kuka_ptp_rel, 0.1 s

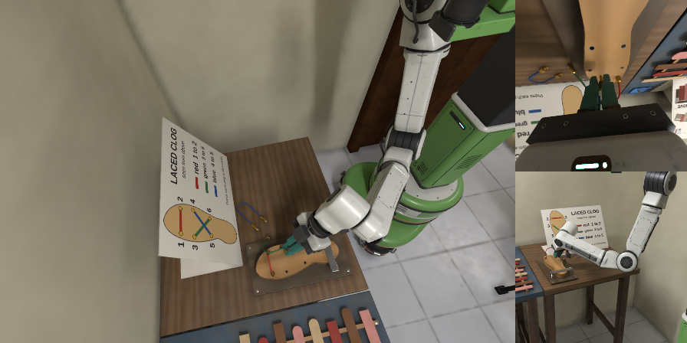R joints -111 18 63 98 -35 -76 32, 706 347 85, 57 12 -81, -20 98 0, 10. Torso joints 560. Base. Camera 772 521 790, -2 -53 -85, -98 16 -7

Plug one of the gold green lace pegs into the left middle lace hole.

PTP_REL {A1 1.78, A2 1.79, A3 -1.17, A4 -2.72, A5 -1.33, A6 1.32, A7 0.39}
GRIP(0.0)
